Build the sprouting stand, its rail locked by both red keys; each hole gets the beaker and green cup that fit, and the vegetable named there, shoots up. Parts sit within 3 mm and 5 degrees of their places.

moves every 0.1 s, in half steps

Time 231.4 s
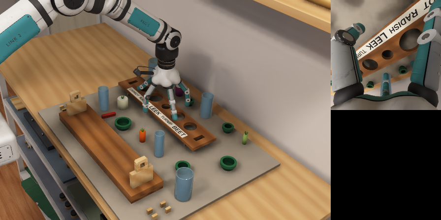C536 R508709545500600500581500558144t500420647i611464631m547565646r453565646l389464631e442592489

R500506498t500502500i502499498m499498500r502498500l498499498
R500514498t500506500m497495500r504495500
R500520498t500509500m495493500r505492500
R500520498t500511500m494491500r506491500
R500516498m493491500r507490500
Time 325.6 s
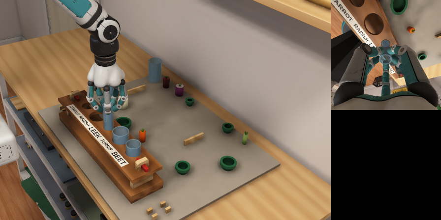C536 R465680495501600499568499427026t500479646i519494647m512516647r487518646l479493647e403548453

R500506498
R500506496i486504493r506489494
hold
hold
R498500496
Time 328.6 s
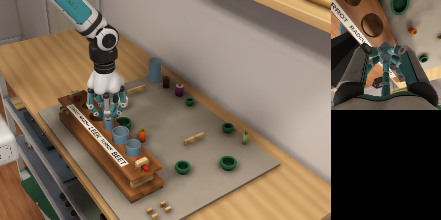C536 R465687495502600500568499427026t500479646i519494647m512516647r487518646l479493647e406549455

R500540498
R500532498
R500522498
R500512498
hold
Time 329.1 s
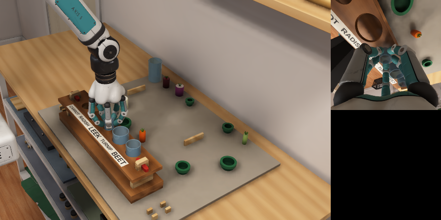C536 R465694495502600500568499427026t500479646i519494647m512516647r487518646l479493647e412552459

hold
R498500498t500506497i490503495m493491494r504492496l511504495
R498502498t500502499i496501498m498497498r502497498l504501498
Rt500499500i501500500m500501500r500501500l499500500
hold
Rt500499500i501500500m500501500r499500500l499500500
Rt500499500m501500500r499500500
Rt500497500i503499500m502502500r498502500l497499500
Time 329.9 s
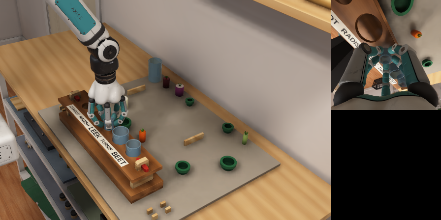C536 R465694495502600500568499427030t500477646i521493647m513518647r486519647l477492647e412552459

Rt500493500i508497499m505507499r496506500l494498499
Rt500494500m504506499
Rr498503500l497499500
Rt500499500i502500500m501501500r499500500
R500488496t500497500i503499500m502503500r498502500l497499500
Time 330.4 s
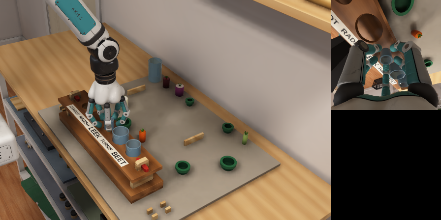C536 R465694495502600500568499427043t500471646i528491646m517524646r483524647l472491647e412552459

R502472498t500494500i506498500m504505500r496505500l494498500
R505458513t500491500i509497500m505508500r495508500l491497500
R512450541502502500500t500489500i511497500m506509500r494509500l490497500
R522464574504502498500t500488500i511496500m507510500r493510500l489496500
R531486601506502497500t500490500i510497500m506508500r494508500l490497500
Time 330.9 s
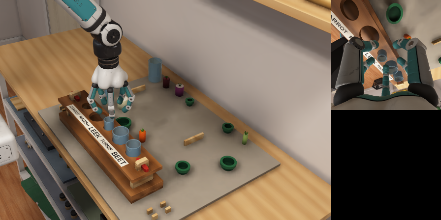C536 R468685505503600501567499426066t500458647i539487647m524533646r476533647l461487647e409551459

R537500617506504497500
R537502619508506495500
R535500617510506495500
R535500617512504495500
R537500617512504495500
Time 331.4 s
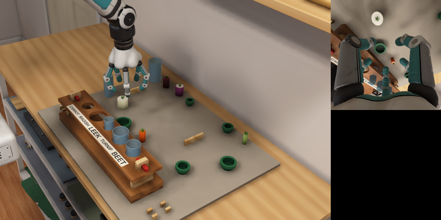C536 R478685538507600507564501423079t500452647i545485647m528538647r472538647l454485647e418560475

R537500617512506495500
R537500617512506495500
R537502617512506495500
R537502617512506495500
R537500617510506495500
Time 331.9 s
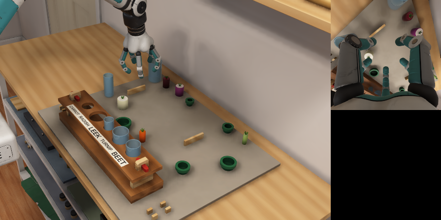C536 R488686572511598516560506420079t500452647i546485647m528538647r472538647l454485647e424575491

R536500613510504495500
R534500607510504495500
R530502595508504495500
R527506582506502497500
R523512564506502497500
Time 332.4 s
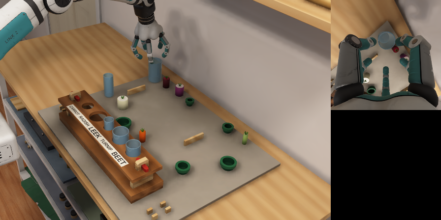C536 R496687600515597520557509418079t500452647i546485647m528538647r472538647l454485647e430601506

R514520537
R503522514
R500512502
hold
hold
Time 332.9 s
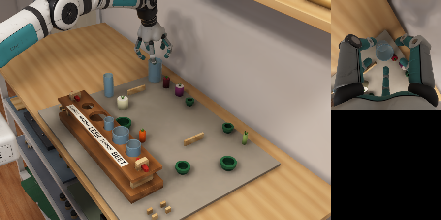C536 R498692606516596522557509418079t500452647i546485647m528538647r472538647l454485647e431611509

hold
hold
hold
R497496494
hold
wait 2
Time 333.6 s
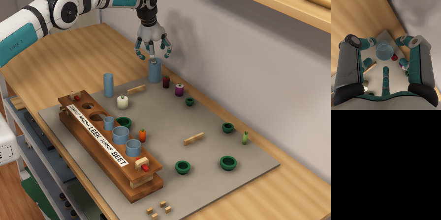C536 R498691606516596522557509418079t500452647i546485647m528538647r472538647l454485647e431610509

R500512496t500502500i498500500m499499500r501498500l502501500
R502528496t500505500i495501500m497496500r503496500l505502500
R501536494
R502532496502500500500t500505500i495502500m497496500r503496500l505501500
R500526496t500505500i495502500m497496500r503496500l505501500
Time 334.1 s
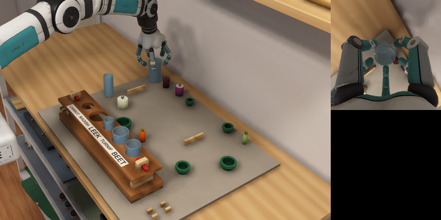C536 R498699606516596522557510418069t500458647i541487647m525534646r475534647l460487647e432614510

R498520496t500505500i496502500m497496500r503496500l505501500
R498510496t500505500i495502500m497496500r503496500l505502500
Rt500505500i495502500m497496500r503496500l505502500
R500498496t500505500i495501500m497496500r503496500l505502500
Rt500505500i495501500m497496500r503496500l505502500
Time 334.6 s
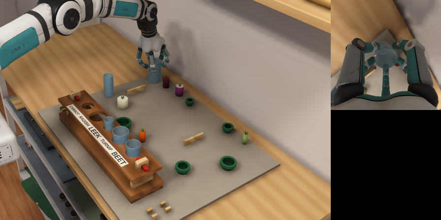C536 R498702606516596523557510418055t500465647i535489647m521529646r479529647l466489647e432615510

Rt500502500i499500500m497496500r503496500l506502500
Ri498500500m500499500r501499500l502500500
R498494496t500504498i493502498m497496498r503495498l507502497
R497482494t500508497i488504496m494492496r506491496l511503495
R495466488t500510496i486504495m492489495r508489495l513504494
R486460467
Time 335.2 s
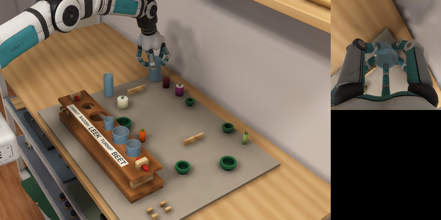C536 R498699605516596523557510418052t500466646i533490647m520527646r480528647l468490647e431611509

R476462448
R471464437
R468470427
R463476415
R458476404
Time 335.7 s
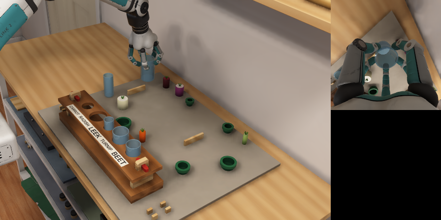C536 R490691587516596523557510418051t500467646i533490647m520527646r480527647l468490646e426584499

R450474393
R447472385
R445472383
R445474383
R447474383
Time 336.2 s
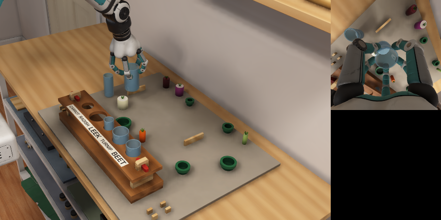C536 R476683557516596524557510418051t500467646i533490647m520527646r480527647l468490646e415561479

R447472383
R447472383
R445472381
R447472381
R450476389
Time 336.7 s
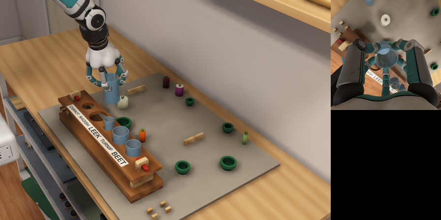C536 R462676525516596523557510418051t500467646i533490647m520527646r480527647l468490646e399547456

R456486404
R466498427
R483514458
R494520483
R500512496
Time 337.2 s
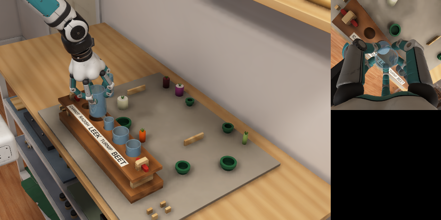C536 R454677509516596523557510418051t500467646i533490647m520527646r480527647l468490646e391545446

hold
R502498498
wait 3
Rt500508497i487502495
hold
R500500498
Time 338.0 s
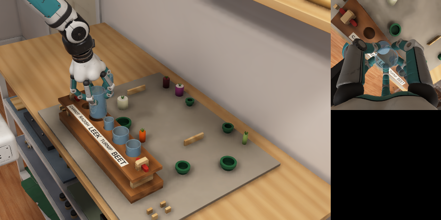C536 R455677509516596523557510418051t500466646i533489646m520527646r480527647l468490646e391545447

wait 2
R500498498
hold
R500500498
R500502498496500500500
R498506498
R498508500498500500500
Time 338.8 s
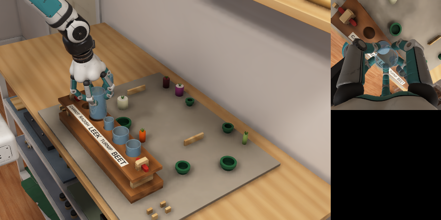C536 R454679509516597521557509418051t500466646i533489646m520527646r480527647l468490646e392545448

R500508498
R500508498
R500508496
R500508496
R500506498
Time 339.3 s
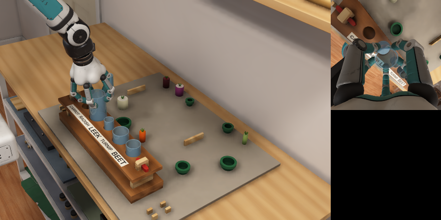C536 R454681509516597521557508418051t500466646i533489646m519527646r480527647l468490646e394545449

R500506498m494490496r507489495l512504496
hold
R502504498498500502500
hold
hold
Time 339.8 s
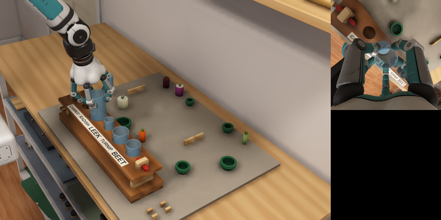C536 R454681509515597520557508418051t500466646i532489646m519526646r480527646l468490647e394546450

R500514498
R500526498
R502540498
R504552500i490503497m494492497l513504495
R504544502
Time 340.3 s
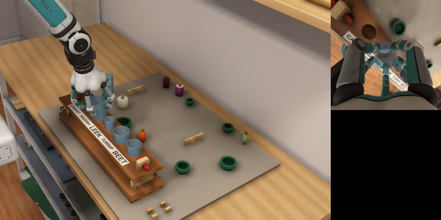C536 R454689509515597520557508418051t500466646i532489646m520526646r481527646l468489647e399547455

R500532500
R500520498
R500512496
hold
hold
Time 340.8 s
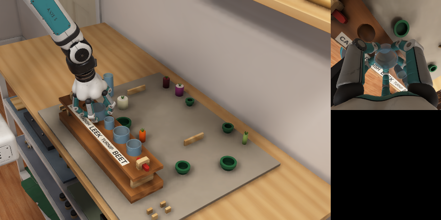C536 R455694509515597520557508418051t500466646i532489646m520526646r481527646l468489646e404549458

R500500498
R502500498m493492496r505490495
R504502500498500504500
R506502501495500507500
R508504503495500509500
R506504501497500506500
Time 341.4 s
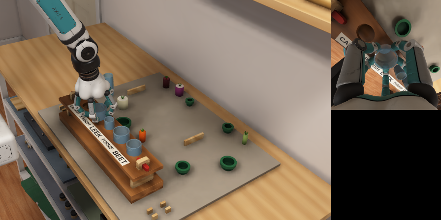C536 R455695510509598516556509418051t500466646i532489646m519526646r480527645l468489646e406550460

R506502501498500504500
hold
R504502500500500498500
hold
hold
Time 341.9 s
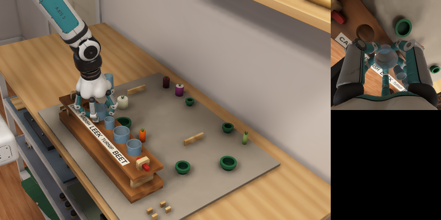C536 R456695510508599515556508418051t500466646i532489646m519526646r480526645l468489646e407550461

Rt500507498i492501498m495494498r505493498l509503497
Rt500502499i497500499m498498499r502497499l503501499
R502500500t500499500i501500500m500501500r500501500l499500500
hold
R502502500500500500500t500499500i501500500m501501500r500501500
Rt500499500r500501500l499500500
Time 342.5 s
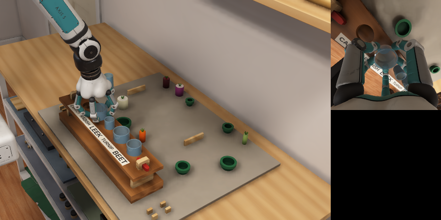C536 R456695510508599515556508418054t500464646i533489646m519528646r479528645l466489646e407551461

Rt500497500i503499500m502502500r498503500l497499500
R502500498t500495500i505498500m504505500r496506500l494498500
Ri505498500r496508501l493498501
Rt500497500i504499500r496508502l493498501
Rm502502500r496508502l494498501
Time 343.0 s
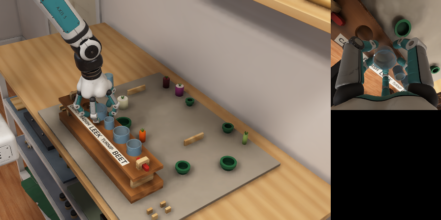C536 R456695510508599515556508418065t500459646i538487646m523533646r476532645l461487646e407551461

hold
Rr497507502l496499501
Rr497507502
hold
Rr497507502l499500500
hold
R500488496r497507502
R500470496l501500500
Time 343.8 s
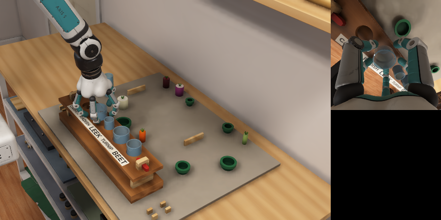C536 R456694510508599515556508418070t500459646i539487646m524534646r474538647l458486647e406550460

R500436502r500500501l502501500
R499412512r502495499
R499436550498500502500r503494499l502501500
R500480595494500505500
R503512620490500505500l501500500
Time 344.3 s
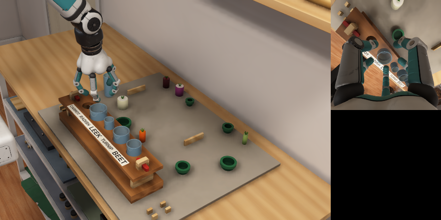C536 R456680521507599513556507417068t500459646i539488646m524534646r475535647l460487647e401548459

R502522627490498505500
R499522623492498505500
R499520619492500505500
R501520619492500505500
R501522619494500505500
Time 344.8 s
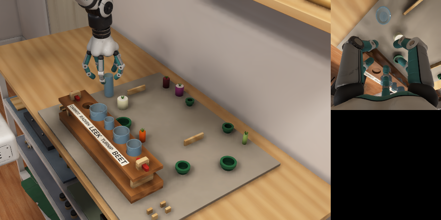C536 R456686556502600503556501417068t500459646i539488646m524534646r475535647l460487647e411562484

R501526602496500502500
R501528580496500502500
R501528546
R500524516
R500512500
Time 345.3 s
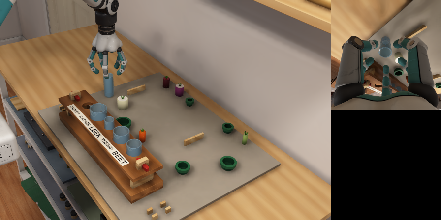C536 R456694575500600499556499417067t500459646i539488646m524534646r475535647l460487647e415576499

hold
R500500496
hold
Rt500501500i499500500m500500501r501498500l501500500
Rt500504500i496501500m498497501r503495500l505501500
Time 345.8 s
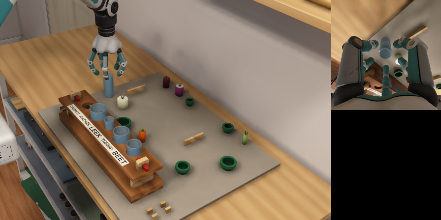C536 R456695575500600500556500417067t500459646i539488646m524534646r476534647l461487647e415576499

R500500496
R497506494t500504500i496501500m497496500r503495500l505502500
R497514494t500504500i496501500m497495500r503495500l505502500
R498518496t500504500i496501500m497495500r503495500l505502500
R500520496t500504500i496501500m497495500r504495500l505502500
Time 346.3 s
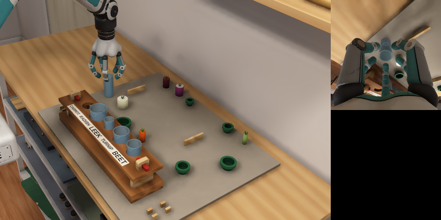C536 R455698574500600500556500417052t500466646i533489646m520528647r480527647l468490647e415577500

R500514496t500504500i496501500m496495500r504495500l505502500
R500510496t500504500i496501500m496495500r504495500l505502500
R500506496t500504500i496502500m496495500r504495500l505501500
Rt500504500i496502500m496495499r504495499l505501500
Rt500504500i496502500m496495499r504495499l505501500
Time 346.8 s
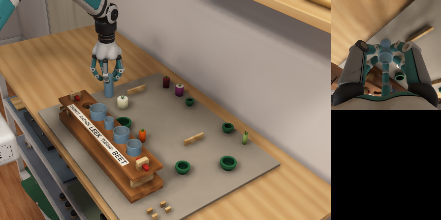C536 R455701574500600500556500417036t500472646i528491646m515521647r486520647l475492647e416579501

R500498498t500504500i496501500m497495500r503495500l505502500
Rt500499500i495501500m499498500r500499500l505502500
Rt500501499i498500499m499498499r501498499l503501499
R498498496t500505498i494502497m495494496r504494496l507502496
R497486494t500509497i490503495m493491494r507490494l511504494
R497468488t500509496i488504494m492490493r508489493l513505493
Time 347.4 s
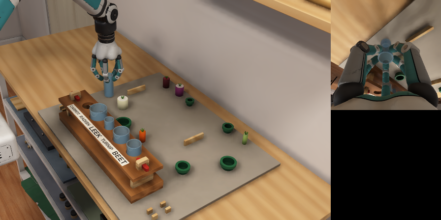C536 R455700574500600500556500417032t500473646i525492646m514519646r487518646l477492647e415578500

R492448461m493490494r507490494
R487434431
R482430409t500508497l512504494
R479430398
R477432394
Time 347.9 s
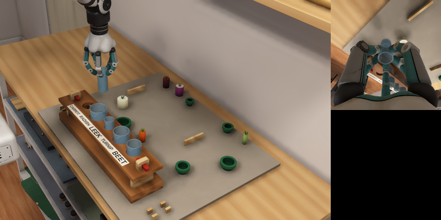C536 R452684555500600501556500417032t500473646i525492646m514518646r487518646l477493646e409561484

R477432394
R477434394
R479440396
R480478412
R487520435
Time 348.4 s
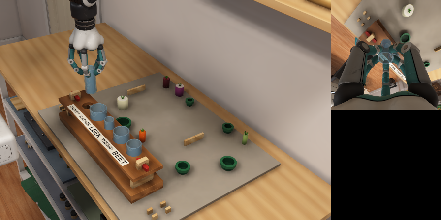C536 R446670528500600501556501417032t500473646i525492646m514518646r487518646l477493646e397548460

R494536464
R499530486
R500518496
hold
hold
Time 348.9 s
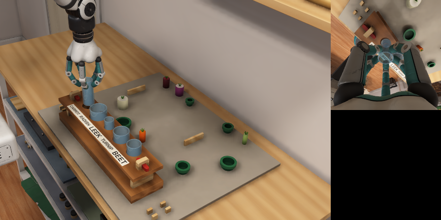C536 R445677524500600500556500417032t500473646i525492646m514518646r487518646l477493646e398548461

hold
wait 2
R500502496502502500500
R497506494
R497508492502500502500
R499508494t500509496m493491495r507491495l511503495
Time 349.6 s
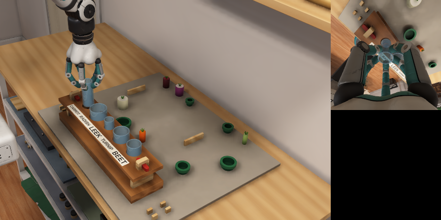C536 R445678523500600501556501417032t500473646i525492646m514518646r487518646l477493646e399548461

R500508496
R500508498
R500506498
R500506496
Rt500507497i492503496m495493496r505493496l508502496
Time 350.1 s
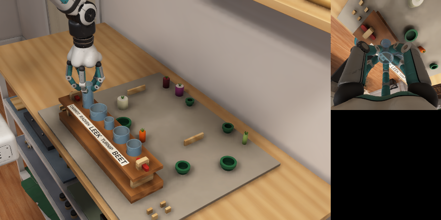C536 R445680523499600501556501417032t500474646i525492646m514519646r487518646l477492646e400549462

Rt500506497i493503497m496494497r504493497l507502497
R500498498
hold
Rm495493497r505493496
R500504498
